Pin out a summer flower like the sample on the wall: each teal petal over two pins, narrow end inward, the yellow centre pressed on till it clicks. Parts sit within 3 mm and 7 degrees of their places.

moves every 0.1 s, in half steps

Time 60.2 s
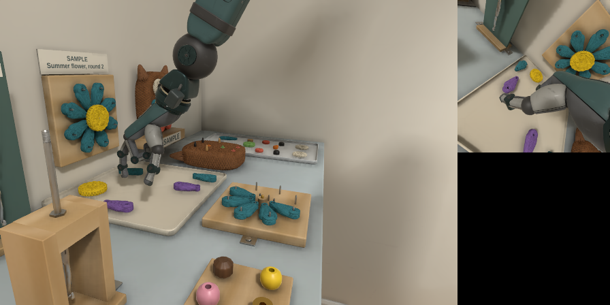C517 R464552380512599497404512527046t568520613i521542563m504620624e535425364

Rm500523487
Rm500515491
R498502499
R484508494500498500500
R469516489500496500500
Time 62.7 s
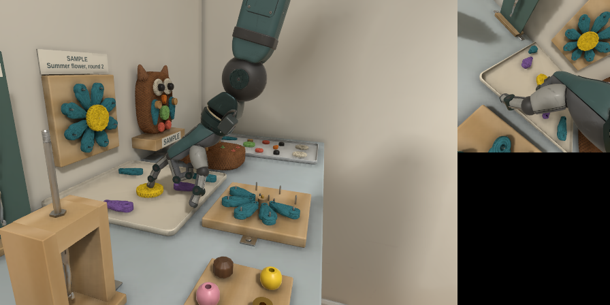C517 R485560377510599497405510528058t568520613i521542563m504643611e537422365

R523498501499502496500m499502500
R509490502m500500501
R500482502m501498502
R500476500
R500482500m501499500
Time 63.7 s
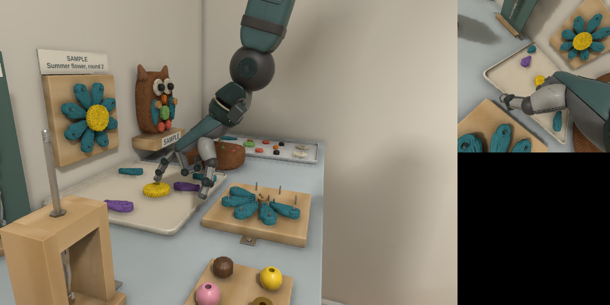C517 R488556377512599496405512530059t568520613i521542563m504644611e540418365

R535498516485534506500
R554494528476556510500
R565492538472570511500
R554496536476562510500
R538502528483544506500
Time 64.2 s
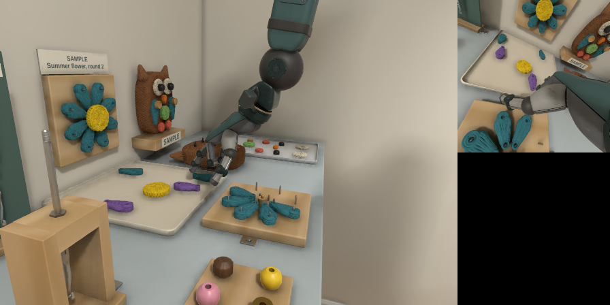C517 R499555383497597475427515566059t568520613i521542563m504644611e544415371

R521504518491526504500
R511506512494514501500
R506512507498506500500
R503516503
R500514500
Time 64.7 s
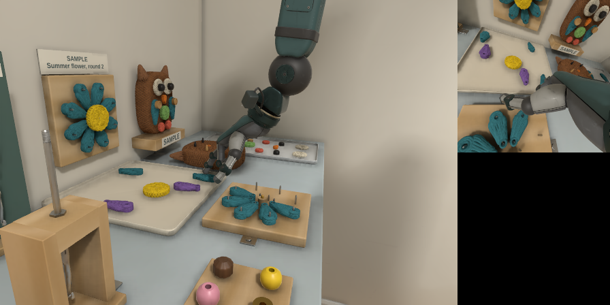C517 R502557385492595471436517574059t568520613i521542563m504644611e544417373

R498508500
R486504503m499499501
R471502507m499498502
R451502512500498498500m498497503
R439504512m499496503
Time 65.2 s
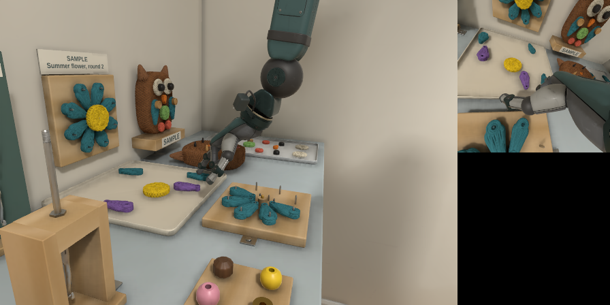C517 R497558387492595471435517574059t568520613i521542563m504645610e543419374

R431504514500498498500m499495503
R431504512500498500500
R440506508498498499500m501497502
R455504502498498499500m502499501
R475498498m502500501
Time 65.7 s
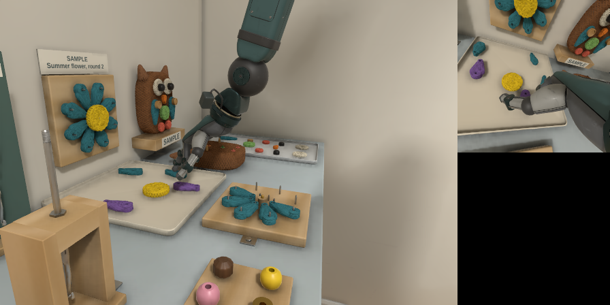C517 R483558391492595471434516573058t568520613i521542563m504643611e540423374

R488492493m502501501
R494482493m501502500
R499476494m499502499
R499482496m499500499
hold
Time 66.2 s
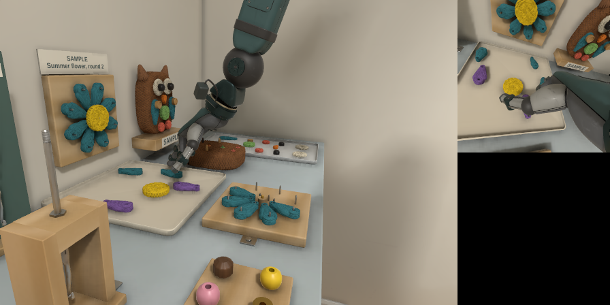C517 R481554391492595470434517573059t568520613i521542563m505645611e541420373

Rm499499500
hold
R498500500502498500500
R485502508507486496500
R467504516515472492500
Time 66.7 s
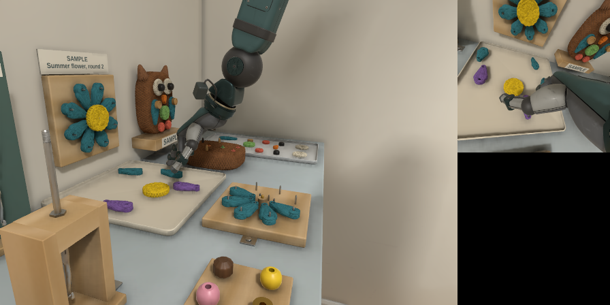C517 R480554391494596472431517571058t568520613i521542563m504644611e541421373

R443508528522456491500
R431508537528446487500
R440510533524452490500
R459508524517466494500
R475510514510480498500
